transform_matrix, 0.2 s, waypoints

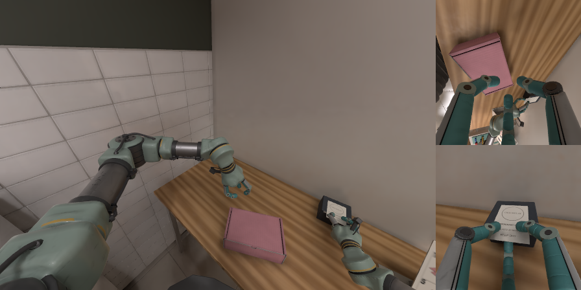R 674 -325 884, 95 -6 -30, -21 -82 -52, 31, tips 0 -24 146, 21 12 147, -20 12 147. L 536 108 1035, 22 -30 -93, 91 40 9, 35, tips 0 25 147, 22 -13 147, -22 -13 147. Base. Camera 110 33 1524, 79 32 -53, 38 -93 0
right matrix: 0.217 -0.215 0.952 0.674 -0.564 -0.824 -0.057 -0.325 0.796 -0.525 -0.300 0.884; gripper: 0.031; thumb: 0.000 -0.024 0.146; index: 0.021 0.012 0.147; middle: -0.020 0.012 0.147
left matrix: -0.341 0.914 0.222 0.536 0.866 0.397 -0.305 0.108 -0.366 0.088 -0.926 1.035; gripper: 0.035; thumb: 0.000 0.025 0.147; index: 0.022 -0.013 0.147; middle: -0.022 -0.013 0.147
base: 0.000 0.000 0.000

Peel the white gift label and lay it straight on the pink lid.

right matrix: 0.217 -0.215 0.952 0.674 -0.564 -0.824 -0.057 -0.325 0.797 -0.525 -0.300 0.884; gripper: 0.024; thumb: 0.000 -0.020 0.146; index: 0.017 0.010 0.147; middle: -0.016 0.009 0.147
left matrix: -0.341 0.914 0.221 0.536 0.866 0.397 -0.305 0.108 -0.366 0.088 -0.926 1.035; middle: -0.021 -0.013 0.147
